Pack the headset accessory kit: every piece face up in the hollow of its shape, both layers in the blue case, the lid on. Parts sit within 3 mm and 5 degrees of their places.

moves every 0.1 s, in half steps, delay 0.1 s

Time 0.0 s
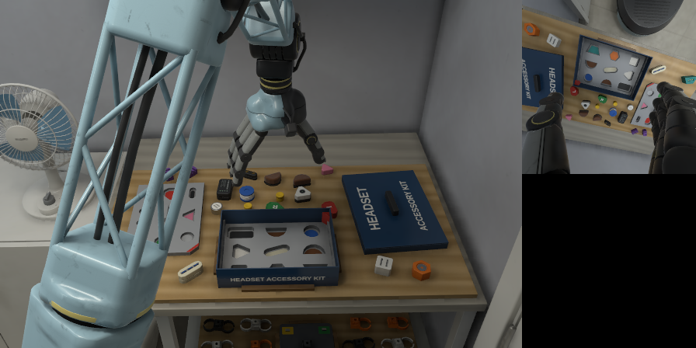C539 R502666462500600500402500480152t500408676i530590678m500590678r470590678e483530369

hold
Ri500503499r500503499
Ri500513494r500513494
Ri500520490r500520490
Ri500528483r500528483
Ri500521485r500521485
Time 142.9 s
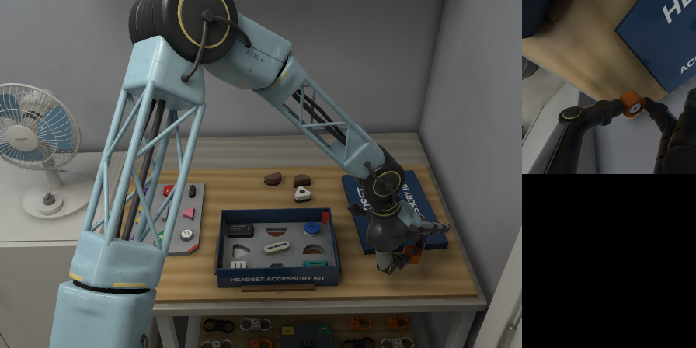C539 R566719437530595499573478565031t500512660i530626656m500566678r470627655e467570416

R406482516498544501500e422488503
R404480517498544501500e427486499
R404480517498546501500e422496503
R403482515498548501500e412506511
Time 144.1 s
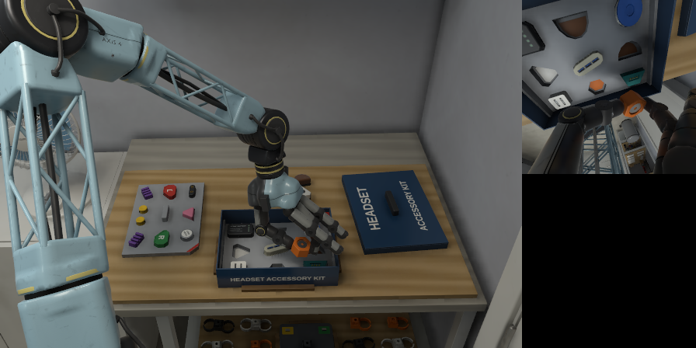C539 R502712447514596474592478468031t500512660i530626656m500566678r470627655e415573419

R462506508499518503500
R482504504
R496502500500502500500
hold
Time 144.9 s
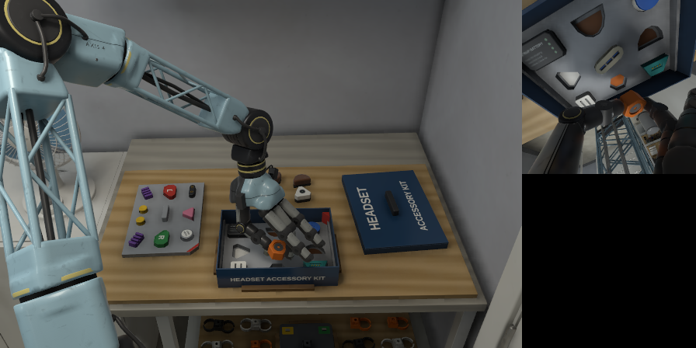C539 R493714448508596472586479454031t500512660i530626656m500566678r470627655e411575419

R510550498
R500546500503500503500
R498536501
R500520500
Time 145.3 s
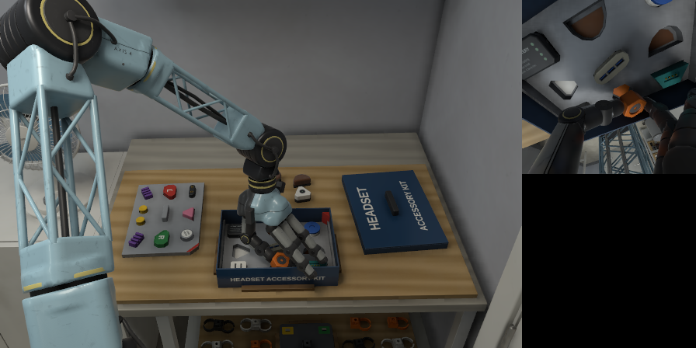C539 R494724448501597476587487453031t500512660i530626656m500566678r470627655e420577423

hold
hold
Rt500487510m500498501
Rt500480513m500496501
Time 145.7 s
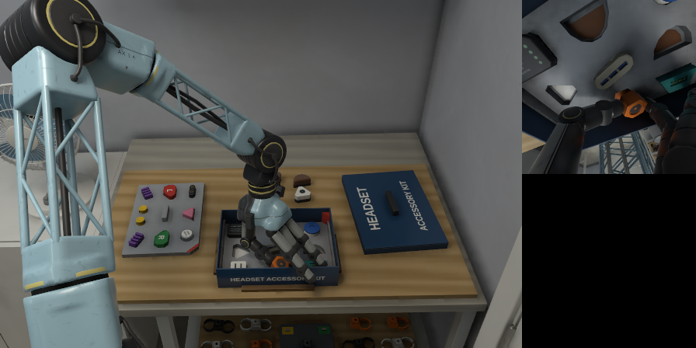C539 R494726448501597477587487452031t500512660i530626656m500566678r470627655e420578424

Rt500480512m500495500
Rt500482509m500494500
Rt500481509m500499500
Rt500481509m500502500
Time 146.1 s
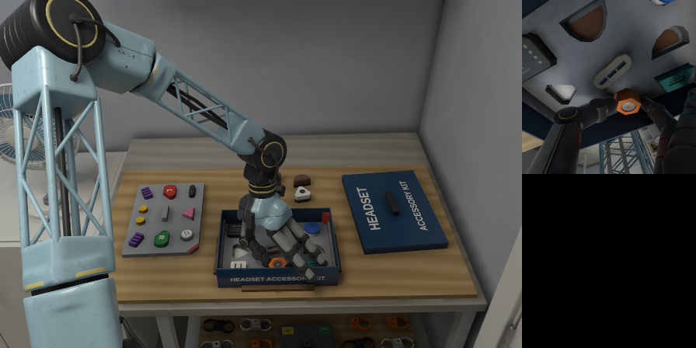C539 R495725448501597477587487452038t500500669i530626656m500562678r470627655e420578424

Rm500503500
hold
Rt500485508
Rt500487507m500501500
Rt500488507
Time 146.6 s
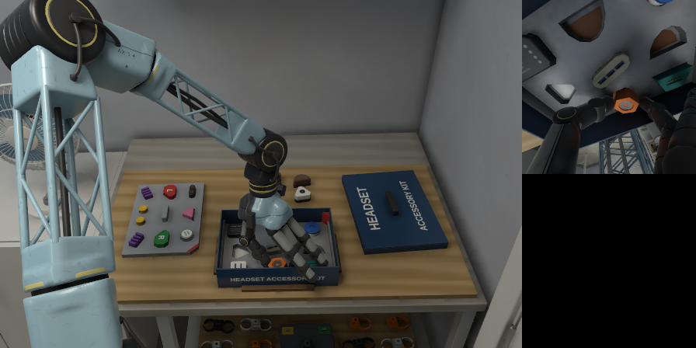C539 R495725448501597477587487452043t500498670i530626656m500564678r470627655e420578424

Rt500489507
Rt500490506
Rt500490506
Rt500490505
Rt500490504
hold
Rt500495502m500497500
Rt500512491
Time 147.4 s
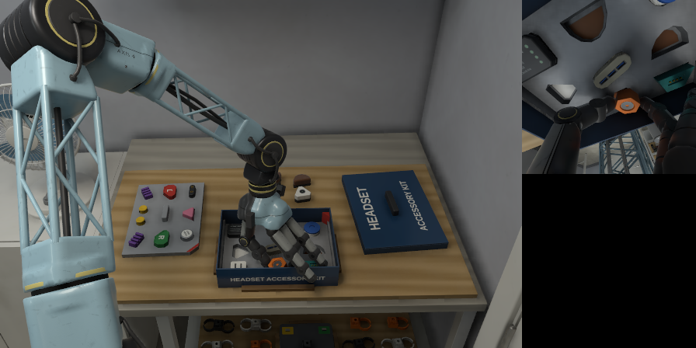C539 R494725448501597477587488452041t500499669i530626656m500564678r470627655e420578424

Rm500497500
Rt500510492m500498500
Rt500506494m500496500
Rt500505495m500491500
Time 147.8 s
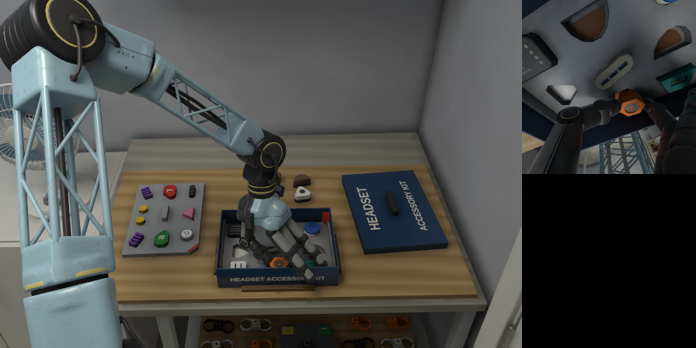C539 R494726448501597477587487452033t500508662i530626656m500564678r470627655e420578424

Rt500506494m500489500
Rt500506494m500488501
Rt500506494
Rt500506494
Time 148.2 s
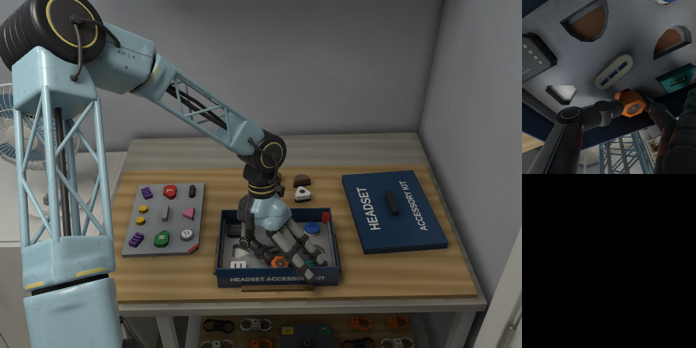C539 R494726448501597477587487452030t500511658i530626656m500564678r470627655e420578424

Rt500506494
hold
hold
R500480500
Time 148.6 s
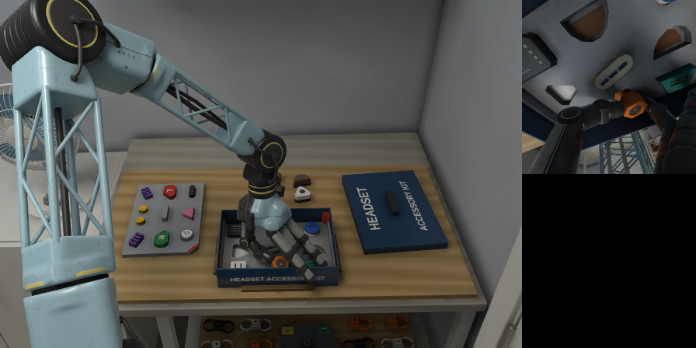C539 R494726448501597477587487452031t500512656i530626656m500566678r470627655e420578424

R500458500
R500448500e486474475
R499454498
R500472500
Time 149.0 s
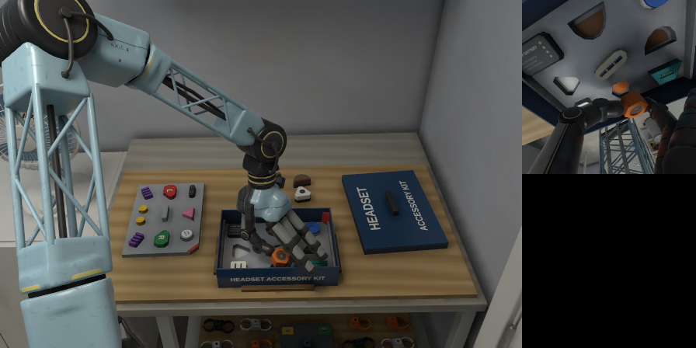C539 R494718448501597477587488452032t500511657i530626656m500567678r470627655e419574421

hold
hold
hold
hold
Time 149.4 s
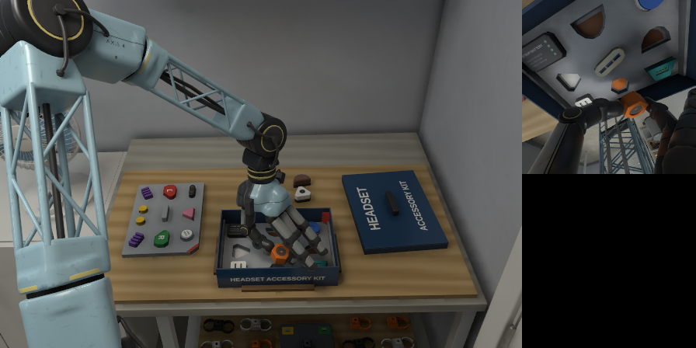C539 R494716448501597477587488452032t500511657i530626656m500567678r470627655e418573419

R500502496497484503500
R499504492496468506500
R498506488495456508500
R497506486493450511500
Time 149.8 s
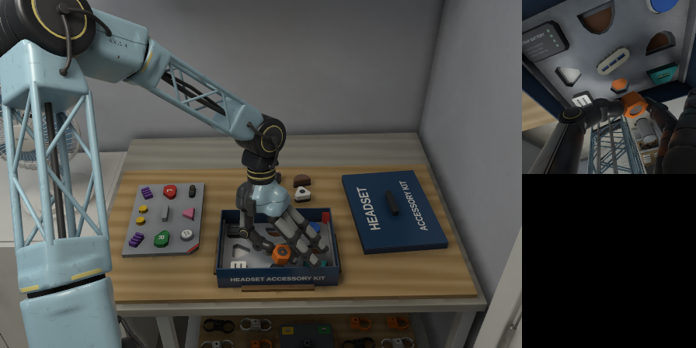C539 R494716447502597475593490466032t500511657i530626656m500567678r470627655e419572419

R497506486493446509500
R497506486492444507500
R494506485489444506500
R496508484489446506500
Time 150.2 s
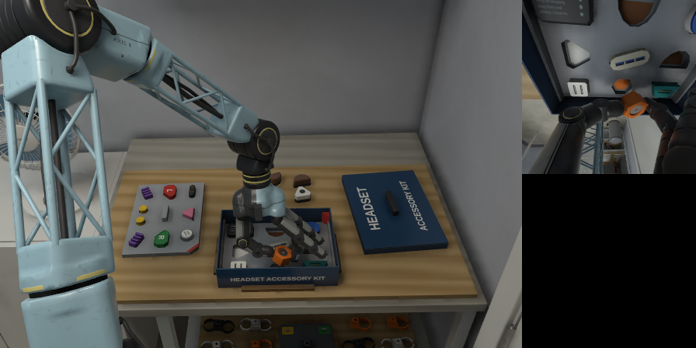C539 R493718444506596471600495505032t500511657i530626656m500567678r470627655e422570417

R497510486487446505500
R497508486488448502500
R496514489490454502500
R496520489492462501500
